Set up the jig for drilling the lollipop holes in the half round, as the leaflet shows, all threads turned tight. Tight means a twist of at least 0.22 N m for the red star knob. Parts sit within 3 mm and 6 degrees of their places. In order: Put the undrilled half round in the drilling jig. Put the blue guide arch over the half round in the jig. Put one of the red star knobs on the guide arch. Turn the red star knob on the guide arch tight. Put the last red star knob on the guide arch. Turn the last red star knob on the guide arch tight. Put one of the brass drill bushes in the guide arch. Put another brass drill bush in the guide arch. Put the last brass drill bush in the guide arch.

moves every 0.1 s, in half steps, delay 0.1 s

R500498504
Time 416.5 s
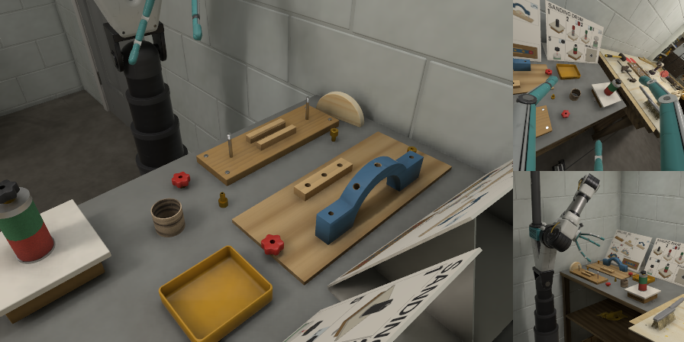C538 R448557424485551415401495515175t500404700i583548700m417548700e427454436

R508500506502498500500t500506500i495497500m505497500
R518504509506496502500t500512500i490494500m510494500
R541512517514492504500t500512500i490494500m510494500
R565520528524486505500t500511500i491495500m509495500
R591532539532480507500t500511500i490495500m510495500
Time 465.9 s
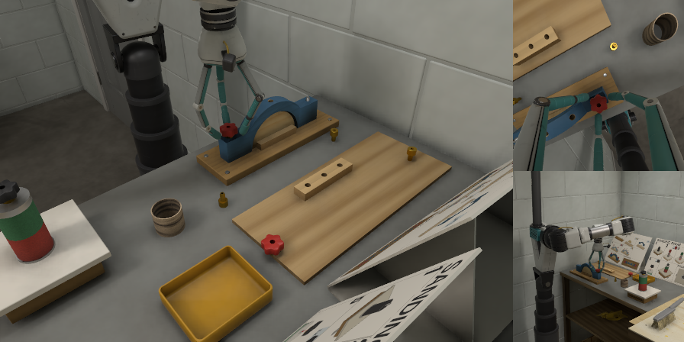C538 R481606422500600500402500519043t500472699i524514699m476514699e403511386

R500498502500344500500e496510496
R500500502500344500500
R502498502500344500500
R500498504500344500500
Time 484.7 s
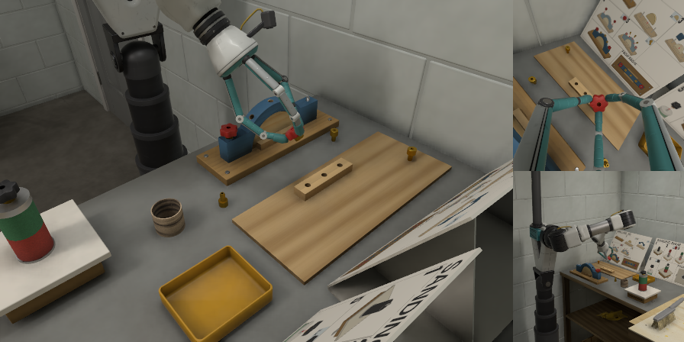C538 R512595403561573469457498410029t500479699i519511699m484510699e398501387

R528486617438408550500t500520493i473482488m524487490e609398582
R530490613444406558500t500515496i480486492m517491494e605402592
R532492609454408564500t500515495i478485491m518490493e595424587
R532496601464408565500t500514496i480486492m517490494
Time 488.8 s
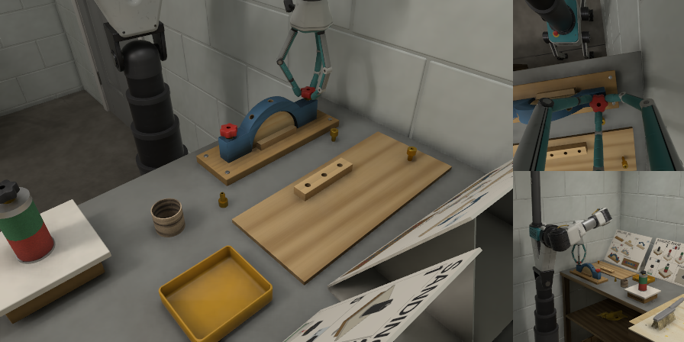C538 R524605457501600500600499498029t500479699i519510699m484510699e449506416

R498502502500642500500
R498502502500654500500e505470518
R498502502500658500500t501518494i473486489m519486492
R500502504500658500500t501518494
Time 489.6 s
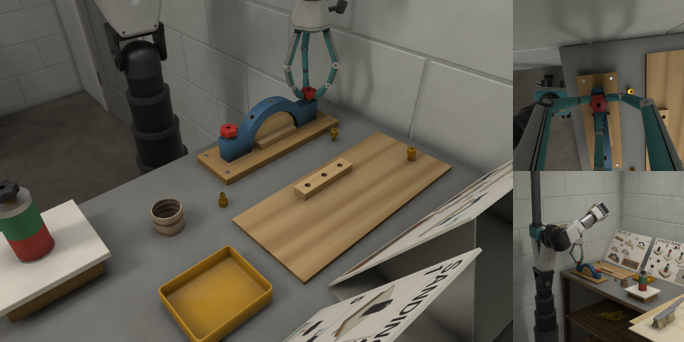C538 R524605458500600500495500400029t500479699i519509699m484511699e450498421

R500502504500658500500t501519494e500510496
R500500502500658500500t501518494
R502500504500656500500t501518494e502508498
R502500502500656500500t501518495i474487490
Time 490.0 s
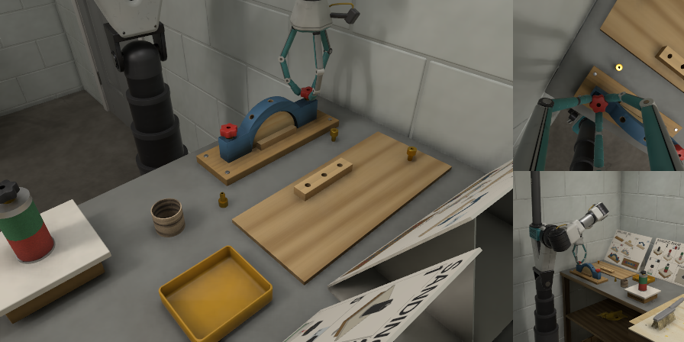C538 R524605458500600500421500439029t500479698i519510699m483511699e451498421

R502500502500656500500t501518495e502508498
R502500502500658500500t501518495m519485492e502502502
R502500502500658500500t501518495i474486490e500512494
R502500502500658500500t501518495i474487490
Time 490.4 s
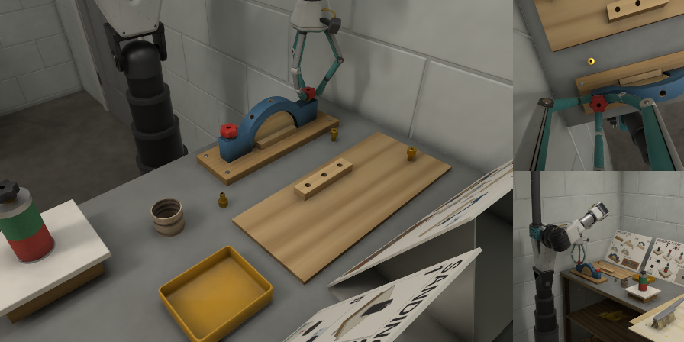C538 R524606458500600500402500519029t500479699i519510699m483511699e451497421

R502500502500656500500t501518495e500504498
R502500502500656500500t501518494e500504498
R502500502500656500500t501518495i474486490e500504498
R502500500500658500500t501518495e500504498
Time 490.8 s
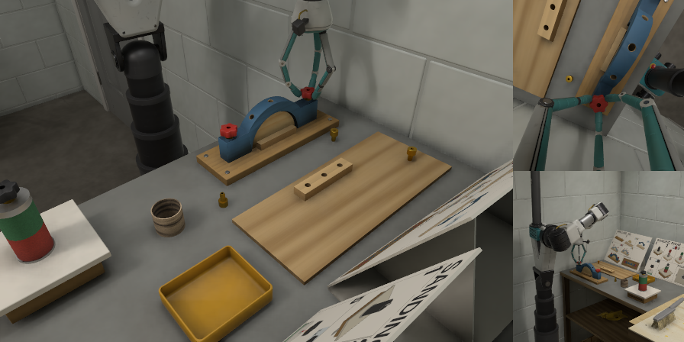C538 R524606458500600500450500587029t500479699i519510699m483511699e451497421

R500500500500658500500t501518495e500500500
R500500500500658500500t501518494e500504498
R500500500500656500500t501518494i474487490
R500500500500632500500t501509498i487493496m510492497
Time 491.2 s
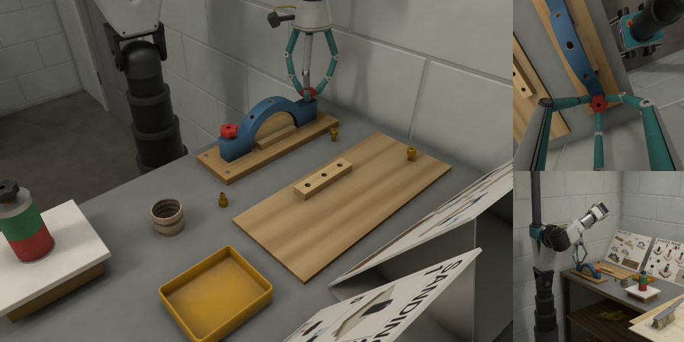C538 R524606458500600500533500594029t500479699i519510699m483511699e451497421

R500500500500590500500t500500501i500500501m500500501
R500500502500522500500t500499500i501500500m499500500
R500500502500450500500t500499500i501501500m499500500
R500500502500392500500t500498499m498501499
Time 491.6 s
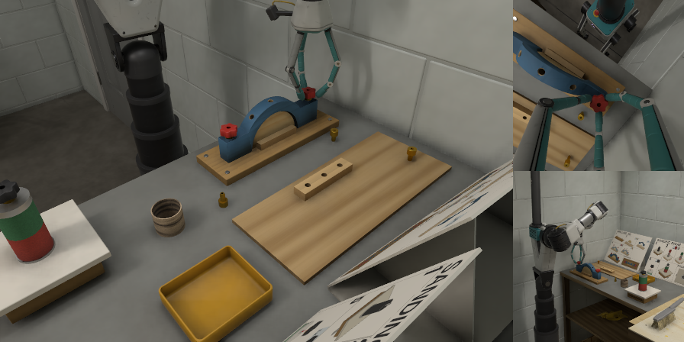C538 R524606457500600500570500571033t500477699i521511700m482511699e451495423

R500500502500360500500t500498500i501501500m498502500
R500498502500348500500t500497500i503501500m497502500
R500498502498344500500
R500498502498344500500t500498500i502501500m497501500
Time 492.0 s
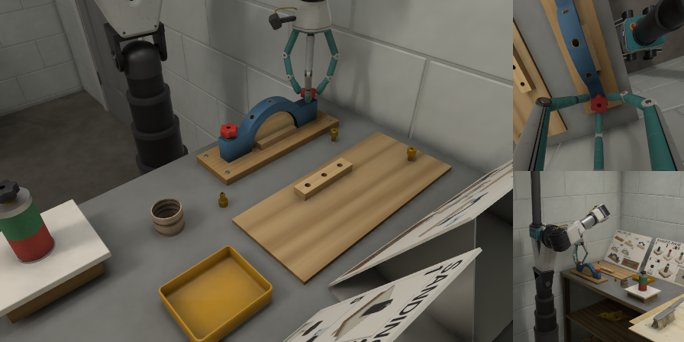C538 R524606457500600501505499600038t500475699i523513700m479513699e450500419

R500498504500344500500t500498500
R500498504500344500500m498501500
R500498502500344500500
R498498502500344500500i500501500
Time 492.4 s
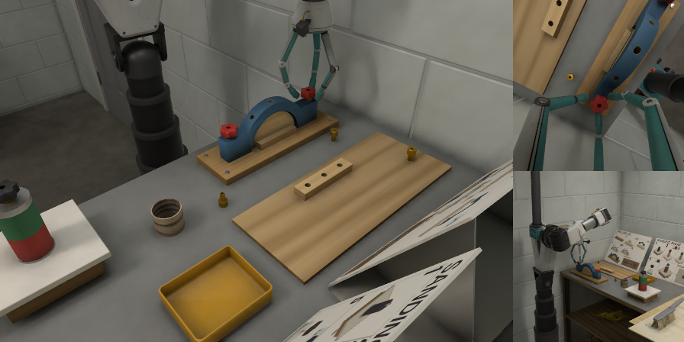C538 R525606458500600501428499569043t500472699i524513700m476514699e450506417

R500498502500344500500
R498498502500344500500
R500498502500342498500
R498498502500342500500e498516492
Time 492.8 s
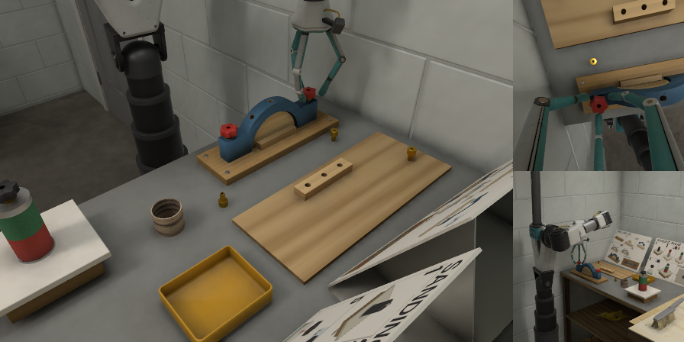C538 R524606457499600500400499491043t500472699i524514700m476514699e449510415

R500498504500342500500
R500498502500344500500
R500500504500344500500
R500498502500344500500
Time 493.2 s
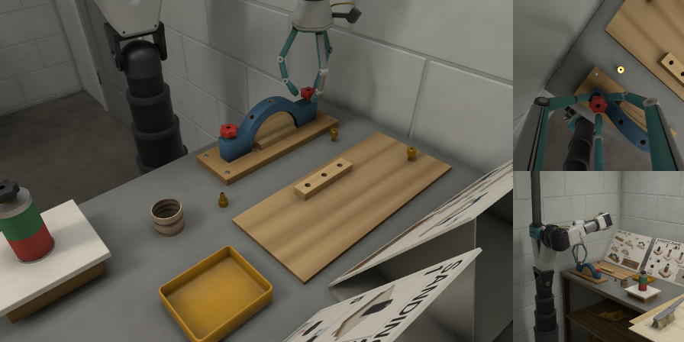C538 R524606458499600500442500419043t500472699i524514700m476514699e449513415

R498498502500344500500
R498498502500344500500
R498498504500344500500
R500498502500344500500
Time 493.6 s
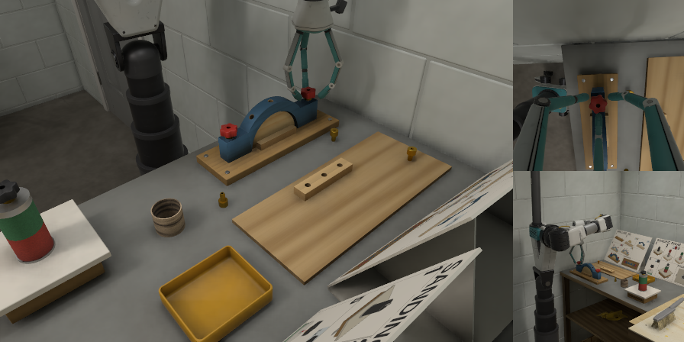C538 R524606458500600500523500403043t500472699i524514700m476514699e449516414

R500498502500342500500
R500498502500342500500
R500498502500344500500
R498498502500368500500t500504501i495497500m504497501
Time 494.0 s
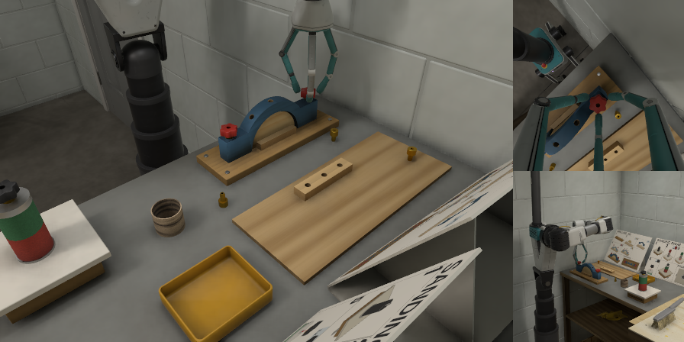C538 R524606458500600500589500454043t500472699i524514700m476514699e449518413

R498498504500410500500t500510501i490494500m509494501
R498498504500452500500t500502500i499499500m501499500
Rt500506498i492495497m508496497
Rt500513495i484490493m517491493
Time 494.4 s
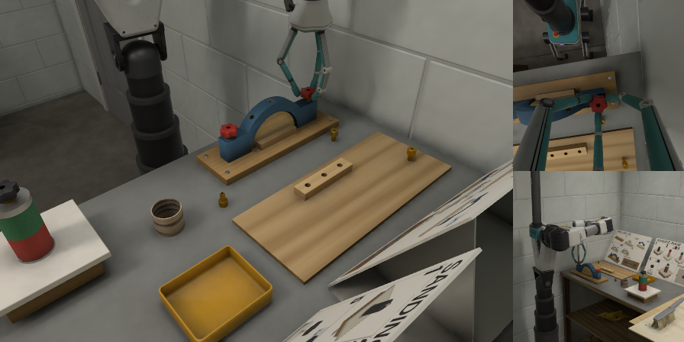C538 R524605458500600500600500502033t500477700i520512700m480511700e448520413

Rt500521493i474485490m525485490
R500498502
hold
R500498502500508500500t500518494i476486491
R500498502500546500500e504490504
R500498502500592500500
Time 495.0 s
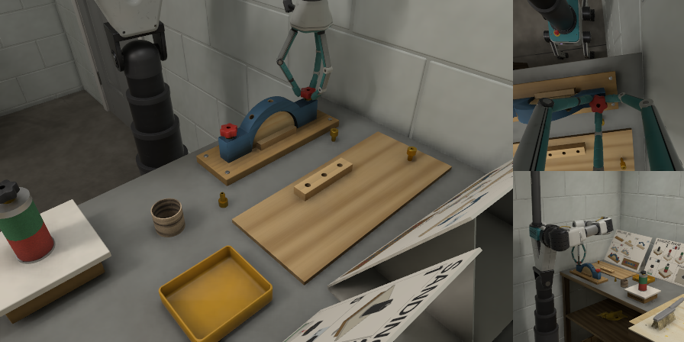C538 R524606458500600500600500503028t500479698i517510699m482510699e448520413

R500498502498630500500
R500498502500648500500
R500498502500654500500
R500498502500656500500
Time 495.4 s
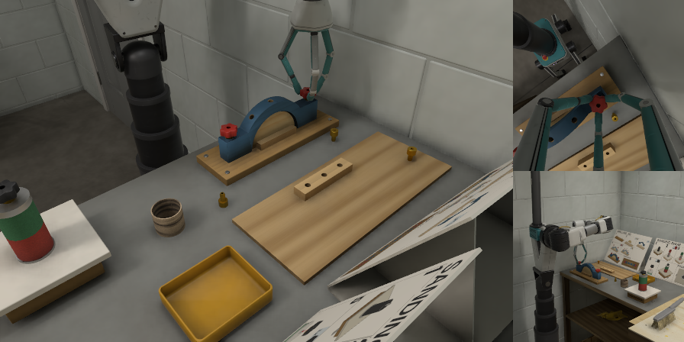C538 R524606458500600500585500448028t500479698i518510699m482510699e449518413

R500498502500656500500
R500498502500656500500
R500498502500656500500
R500498502500656500500e500482504
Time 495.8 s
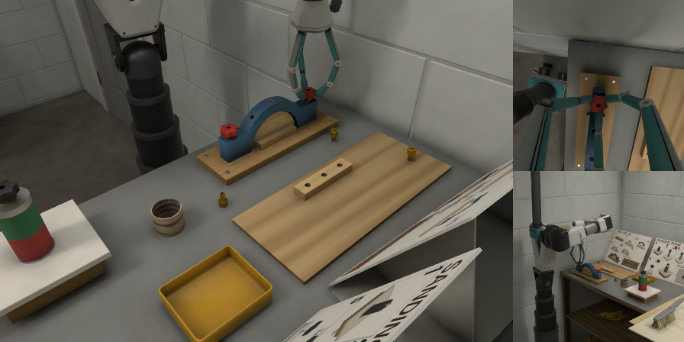C538 R524606458500600500517500401028t500479698i517510699m482510699e449516414

R500498502500656500500
R500498502500656500500
R500498502500656500500
R500498502500656500500
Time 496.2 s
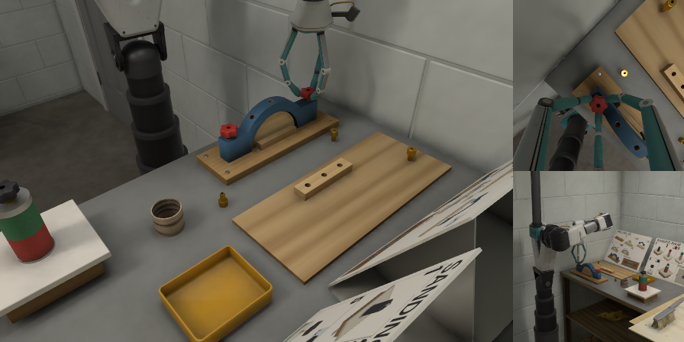C538 R524606458500600500437500422028t500479698i518510699m482510699e449513414

R500498502500656500500
R500498502500656500500e502476508
R500498502500656500500
R500498502500656500500
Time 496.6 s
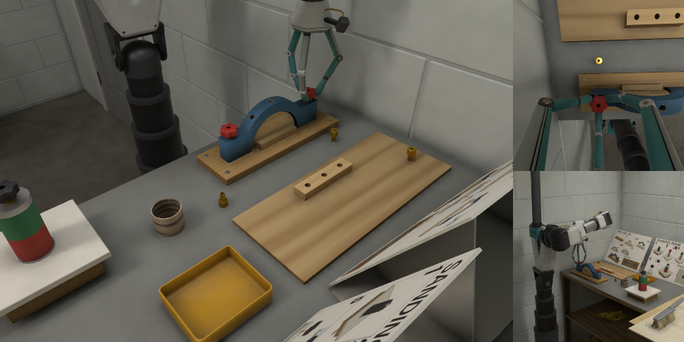C538 R524606458500600501400500496028t500480698i517510699m482511699e449510415

R500498502500656500500
R500498502500656500500t500518495i475487490m523485491
R500498502500656500500
R500498502500656500500
